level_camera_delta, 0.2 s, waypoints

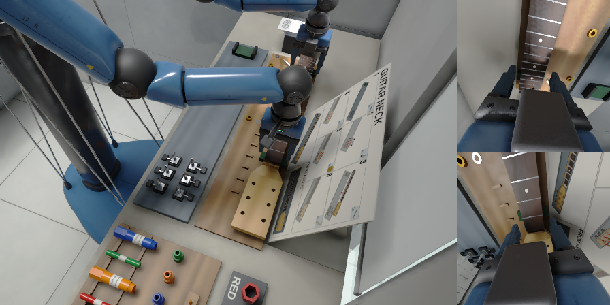R 144 666 478, 0 100 0, 94 0 -35, 61. L 268 666 813, 0 100 1, -94 0 34, 72. Base. Camera 742, 3 82 57, 100 -3 0

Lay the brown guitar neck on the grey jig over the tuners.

R500508500 L500508499 B500500500
